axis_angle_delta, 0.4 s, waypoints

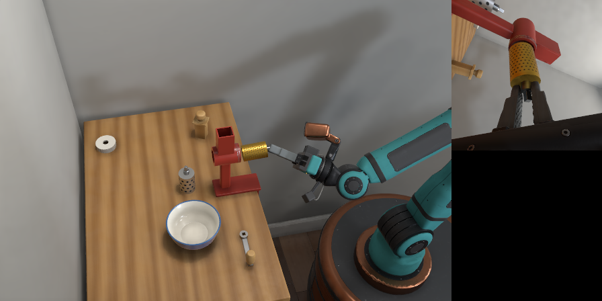R 471 -210 144, 67 -69 27, 32 59 74, 14. Base. Camera 1031 527 1122, -33 -59 -73, -87 49 0

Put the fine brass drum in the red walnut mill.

position: 0.9 -0.1 0.2; rotation: -0.47 -0.53 -0.70 0.6; gripper: 0.7
base: 0.0 0.0 0.0
